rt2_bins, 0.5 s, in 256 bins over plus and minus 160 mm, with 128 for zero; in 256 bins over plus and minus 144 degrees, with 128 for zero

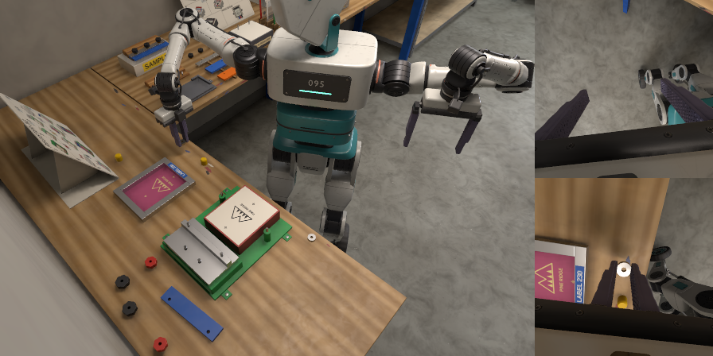R 186 -480 62, 0 0 -100, -87 50 0, 23. L 279 350 289, 0 0 -100, 0 -100 0, 128. Base. Camera 1123 90 1026, -64 -17 -75, -23 97 -2

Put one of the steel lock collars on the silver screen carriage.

0 192 155 172 128 128 128 255 128 128 128 128 128 128 0 128 128 128
